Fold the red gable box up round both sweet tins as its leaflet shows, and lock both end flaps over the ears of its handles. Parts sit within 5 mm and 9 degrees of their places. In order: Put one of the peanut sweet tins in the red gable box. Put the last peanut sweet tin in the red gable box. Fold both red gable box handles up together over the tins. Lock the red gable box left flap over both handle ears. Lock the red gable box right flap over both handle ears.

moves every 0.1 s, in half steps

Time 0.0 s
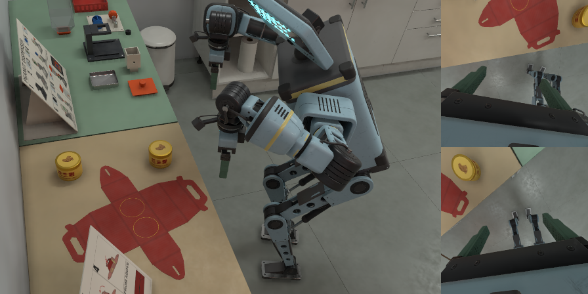C543 R517742593500600500505500600110e528721661 L524733483499600500506500600110e591704456

hold
hold
L501502498
L503504497503502500500
L505508497504506501500e508512494
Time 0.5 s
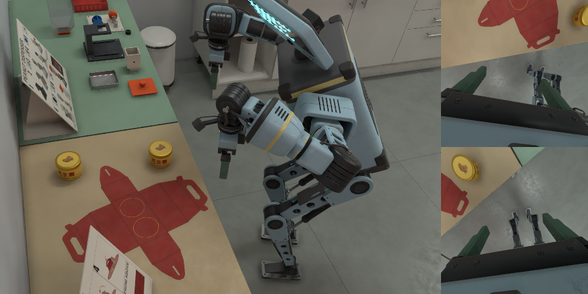C543 R517742593500600500505500600110e528721661 L524733482499600502507498600110e591705456

L507512495507508501500e512514492
L507516495509508502500e513520490
L507520498510510503500e512526489
L508522499512514502500e510532488
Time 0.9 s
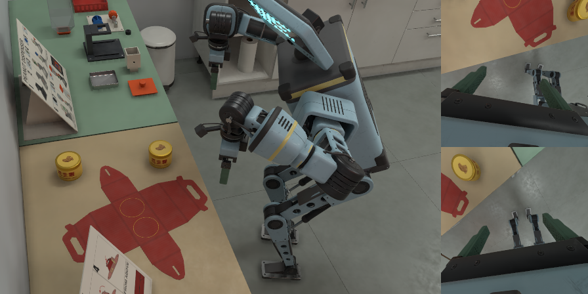C543 R517742593500600500505500600110e528721661 L526737482498600509515492599110e594710454

L507524501513516503500e510534488
L506528505515518504500e509540486
L504530511516522506500e506544487
L500532518519524505500e502546488
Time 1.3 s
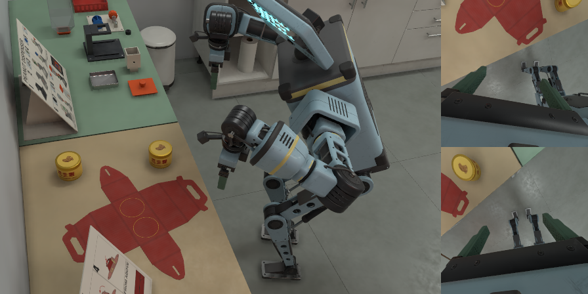C543 R517742593500600500505500600110e528721661 L527743484496598521530481593110e596719451

L498534524519528505500e495548491
L497532531518532507500e491548492
L495530540518534510500e485554493
L490528549518536513500e475552495
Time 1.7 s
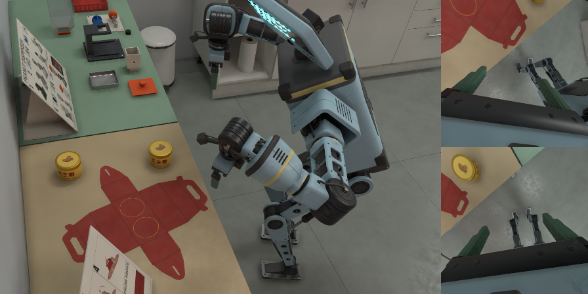C543 R517742593500600500505500600110e528721661 L526750491497594535554472580110e594730449

L488524555518540513500
L488522561517542511500e465546502
L487516568515544513500
L489510572513546516500e451536508
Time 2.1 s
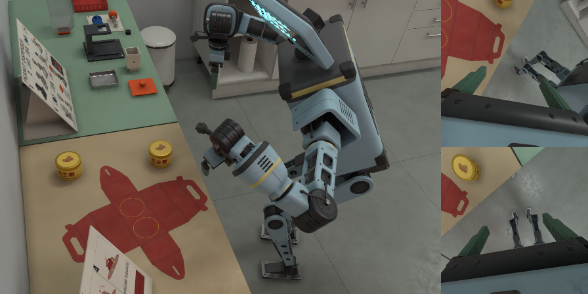C543 R517742593500600500505500600110e528721661 L523754505502589546579470554110e585741450

L492506574513546516500e458508509
L497500576510546516500e457506511
L498500574509546518500e446512517
L499498572507544516500e448504519
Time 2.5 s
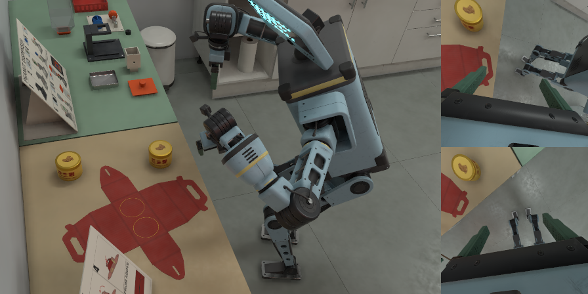C543 R517742593500600500505500600110e528721661 L522755522508586550596479521110e574744453

L502496569506542515500e449494520
L506492565503540515500e451488521
L511494559501538514500e458486519
L510494553500536513500e460482519
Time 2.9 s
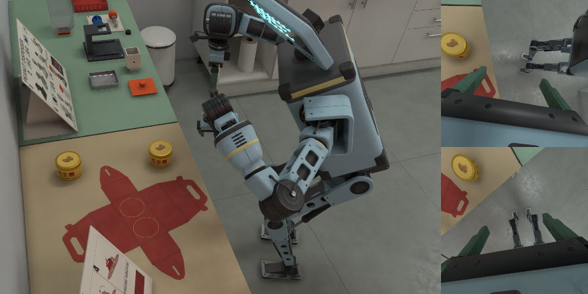C543 R517742593500600500505500600110e528721661 L524753536513587548599490491110e564742458

L511494546500534513500e463484519
L511496540499530510500e469482518
L510496535498526509500e474480515
L508496528498522509500e477482515
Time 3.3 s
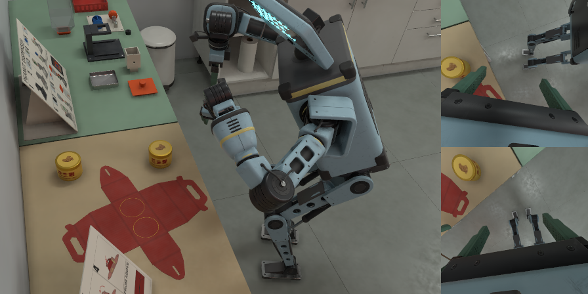C543 R517742593500600500505500600110e528721661 L526752544517589543595497469110e556738462

L509500523498518506500e483486511
L507498516499512504500
L505498509499508504500
L503500505499506502500
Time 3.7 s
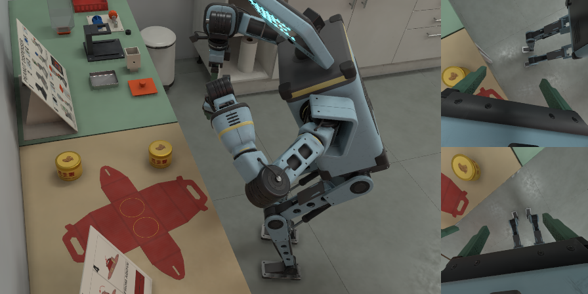C543 R517742593500600500505500600110e528721662 L528752547517590540592500461110e553736464

hold
hold
hold
B501500502
B505499509
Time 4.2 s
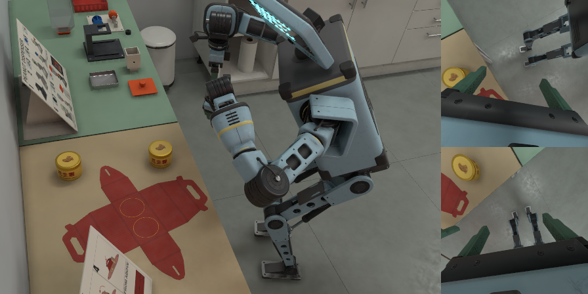C543 R517742593500600500505500600110e528721661 L528752547518590540592500460110e553736464

B511499518
B517498528
B522497538
B526497546
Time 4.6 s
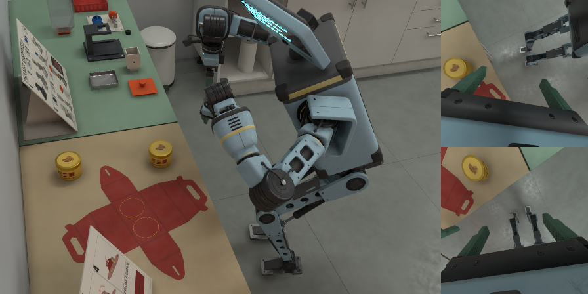C543 R511742585500600500497500600110e516721655 L525752541514590541595500468110e557736460

B531497554
B535497560
B539497567
B541497572
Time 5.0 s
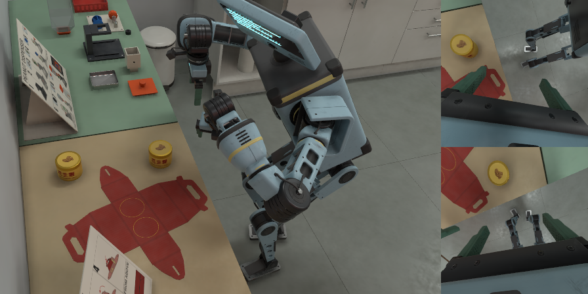C543 R499742567500600500479500598110e492721636 L521752525506590543599500486110e567736452

B543497575
B545496578
B546496580
B546497580
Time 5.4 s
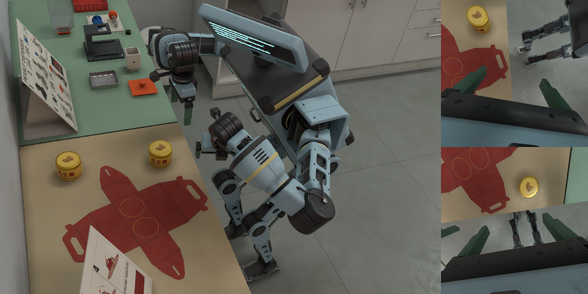C543 R489742540500600500457500590110e466721605 L520752505496590544600500509110e583736444

B546497579
B545497578
B542497574
B540497569
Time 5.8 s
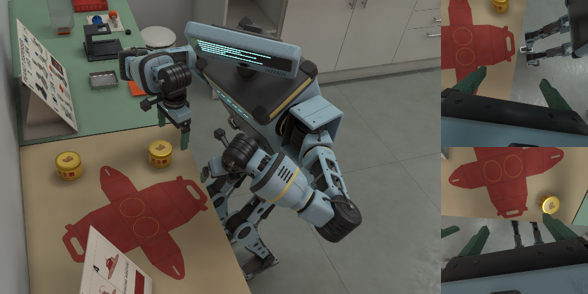C543 R486742511500600500437500577110e448721569 L525752484486590542595500532110e599736440

B537496563
B533497557
B529497550
B524497542
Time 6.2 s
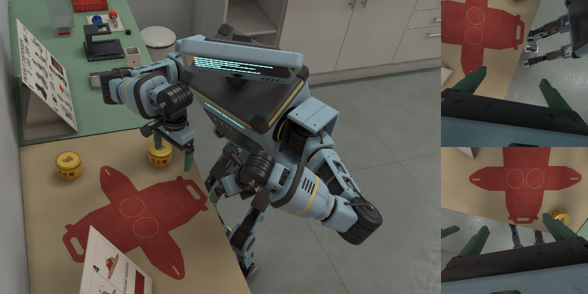C543 R488742489500600500424500565110e441721540 L531752470479590538587500549110e612736439

B518498533
B513499524
B508499514
hold
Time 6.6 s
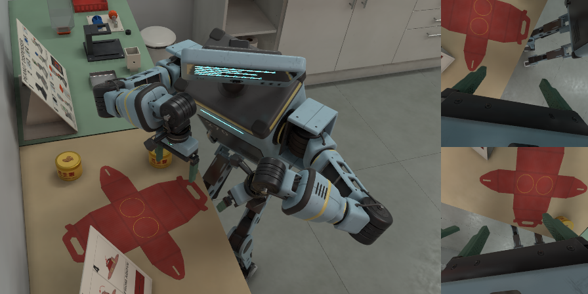C543 R491742480500600500419500559110e439721527 L534752464476590537583500555110e618736440

hold
hold
hold
hold
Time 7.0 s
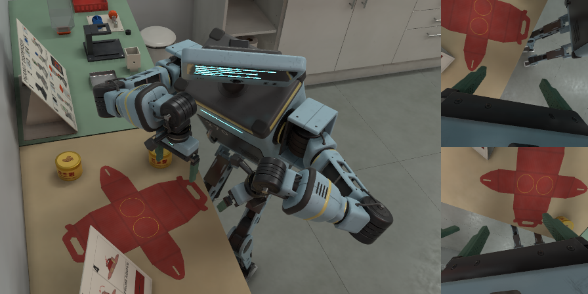C543 R491742481500600500419500559110e439721527 L535752464476590537583500555110e618736440

hold
hold
R464518522496496502500e458492535 L477514533
R427536543492492504500e420480574 L455528566
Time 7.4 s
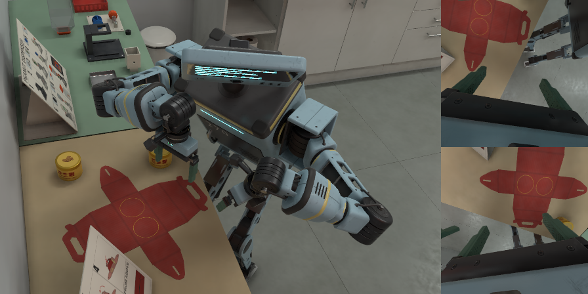C543 R488744482499600499418500558110e436720530 L533753467476590537583500555110e616736440

R410542555492490504500e410472597 L440534583498500499500
R415542554493490502500e423478597 L445532581
R418542551493490502500e431500594 L450532578498498499500
R418540551492490504500 L448532577
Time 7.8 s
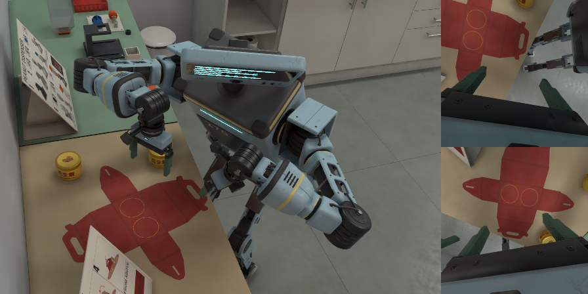C543 R469753493497600492414502551110e418717551 L521761485477591535583500556110e601737436

R417542553492490504500 L446532580
R415542551492490504500 L446532580500500500500
R416542550493490505500 L447534578e402502504
R418542551493492505500 L447534578498500499500e401496508
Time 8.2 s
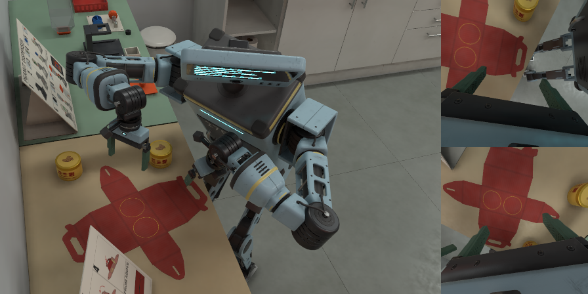C543 R451762505495599486410502544110e407726571 L509768502477591535583499556110e580738435

R417544553492492504500 L447532578
R415542551492490504500 L444532579499498502500
R416540550492490504500 L446532577499498502500
R418542551491490505500 L448532577
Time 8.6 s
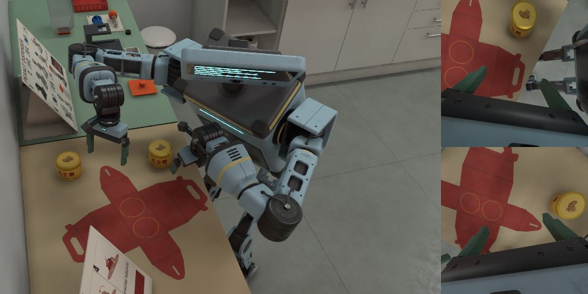C543 R433772516494598479407502538110e403734596 L497775520477591533582500557110e557738441

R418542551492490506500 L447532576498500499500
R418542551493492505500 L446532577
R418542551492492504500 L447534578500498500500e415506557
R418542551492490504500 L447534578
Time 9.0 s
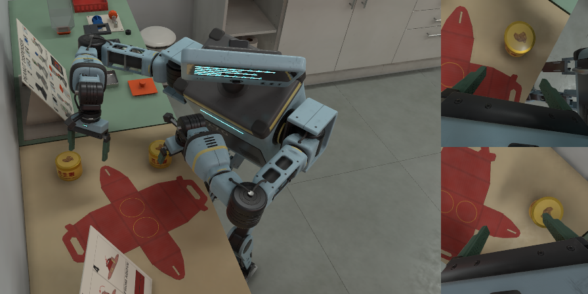C543 R415781527492596473405501531110e407739618 L486783537478592533582500557110e537740452

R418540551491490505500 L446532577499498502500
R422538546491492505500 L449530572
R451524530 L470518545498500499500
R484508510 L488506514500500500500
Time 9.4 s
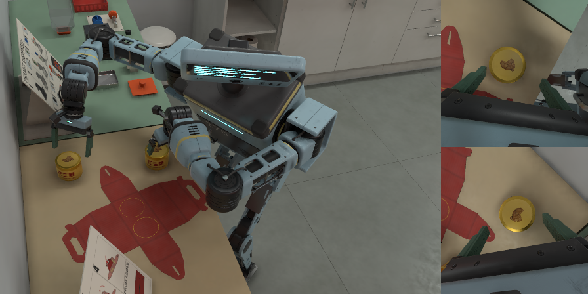C543 R399789537492594467403500525110e413739632 L476789552478592532582500558110e524743465

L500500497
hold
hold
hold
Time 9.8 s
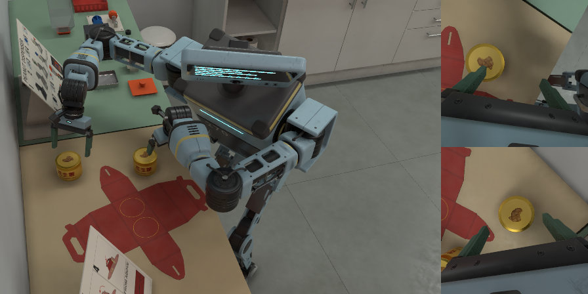C543 R399789537491594467403500526110e413739632 L476789551477592532581500558110e524743465

L479500482
L456502465
R500500500 L447502461
L452502464e500498500
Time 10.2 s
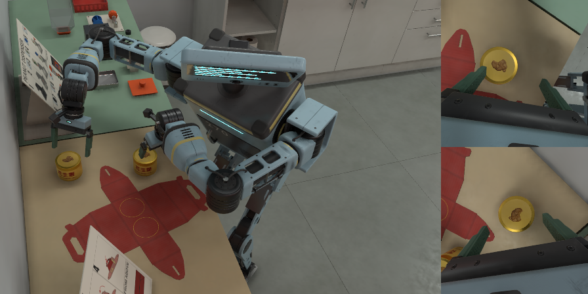C543 R400789537491594467403500526110e413739632 L468789546477592532582500558110e525744464

L471502478
hold
L500500500
hold
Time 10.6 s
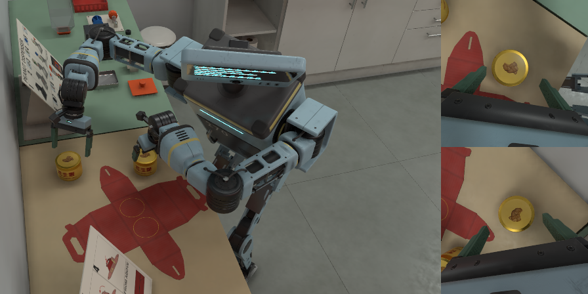C543 R400789537491594467403500526110e413739632 L465789543477592532582500558110e525743464

R498504499 L497504500
R493528489 L485524503
R491556479500498500500 L474546507
R489570475 L473562514
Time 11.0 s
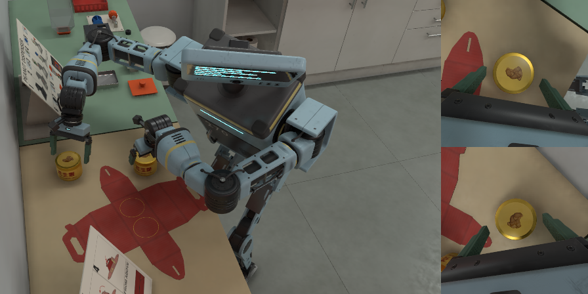C543 R398797534492594467403500525110e412741630 L461796544478592532582500558110e523746466

R488568477 L480564520
R491550482 L487552518
R495534488 L493536512
R498516493 L496518507
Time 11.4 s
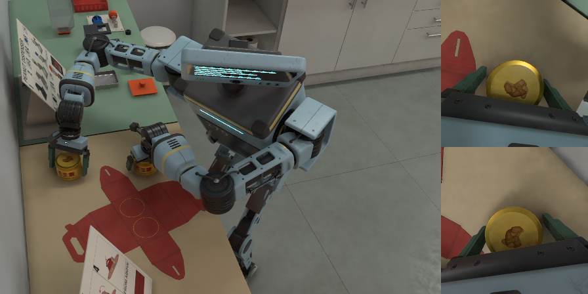C543 R396807530492594467403500525110e410744625 L458806547478592532582500558110e521753471

R500506497
R500500500
R500500500502500501460 L500500497500500500460
R500498500502500501460 L500500497500500500460
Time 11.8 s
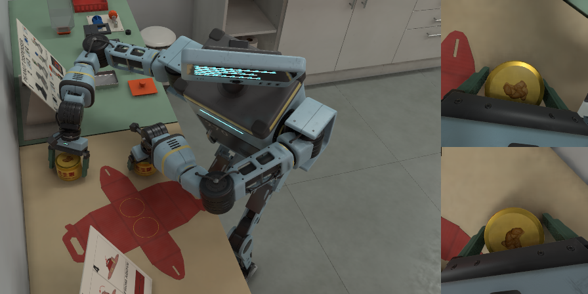C543 R396807530491594467403500525103e410744624 L458806547477592532582500558093e521753471

R500498500500500500460 L500500500500500500460
R500500500498500499460 L500500500500500500460
R500500500500500500460 L500500500500500500490
R500500500500500500490 L500500500500500500490
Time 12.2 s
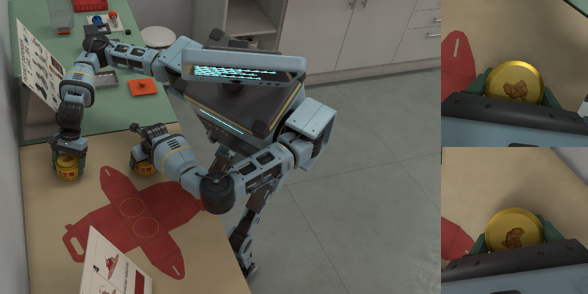C543 R396807530491594467403500525083e410744624 L458806547477592532582500558084e521753471

R500498500500500500490 L500498500500500500490
R500490500500500500490 L500488500e497484500
R500476500 L500476500
R500460500 L500460500
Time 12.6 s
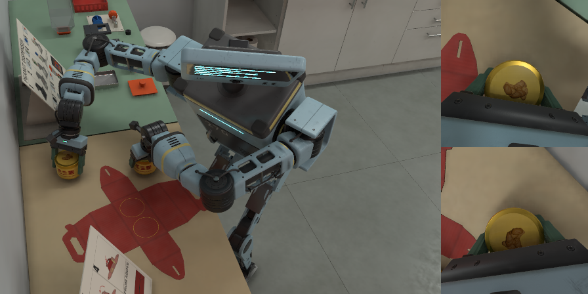C543 R396802530491594467403500525083e410743625 L458802548477592532582500558084e521750471

R502452501 L500452500
R500466500 L500466500
hold
hold
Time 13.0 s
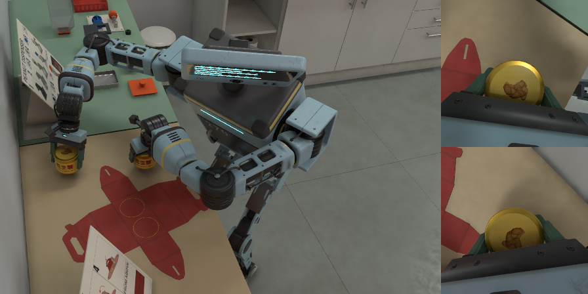C543 R396798530491594467403500525083e410742625 L458797548478592532582500558084e520748470

hold
R534500481500486500500e493494486 L507500464
R568502463500472500500e489500470 L512502427
R580500455500468500500 L515502408
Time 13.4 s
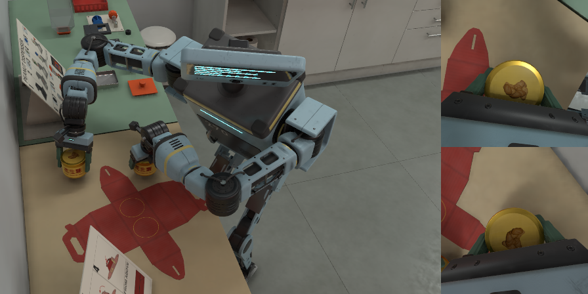C543 R405798525496594466401500512083e408742622 L459798537477592532582500558084e524748465

R580504458501468498500 L515502411
R579504459500466500500 L515504414
R576504459498466499500 L515502414
R577502458498466499500 L515502414
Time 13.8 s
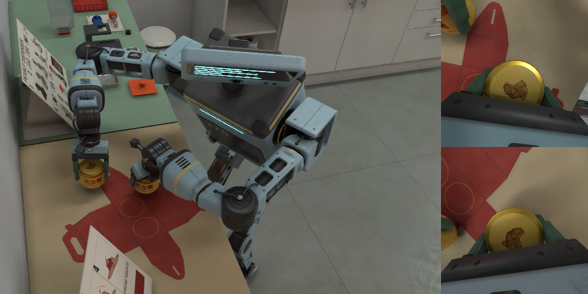C543 R422800516505594466401500486083e406745612 L463798518478592532582500558084e535749454

R579502459500468500500e491506440 L514504412e549496463
R579502459500468500500e492504435 L514504412
R576502459500466500500e494506432 L514502412
R578504461500466500500e498510431 L514502415
